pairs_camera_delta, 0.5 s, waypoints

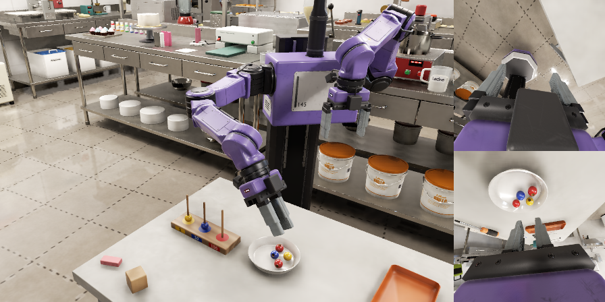R 123 171 823, 43 90 -8, 70 -27 66, 25. L 321 -53 1017, -1 90 43, -99 6 -13, 94. Camera 595, 1 -90 -43

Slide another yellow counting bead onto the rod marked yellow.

R: position x=+18 y=+30 z=+2 rotation rx=-0.1 ry=+5.7 rz=-6.3 | L: position x=+0 y=+0 z=+0 rotation rx=+0.0 ry=+0.0 rz=+0.0
